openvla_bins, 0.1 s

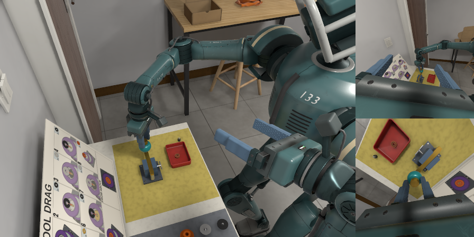R -115 75 984, 2 72 70, -32 66 -67, 31. L 117 22 521, -66 -42 62, 72 -14 67, 110. Base. Camera 841, -2 -72 -69

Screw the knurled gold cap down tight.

128 128 128 127 98 99 71 128 128 128 128 128 128 255 128 128 128
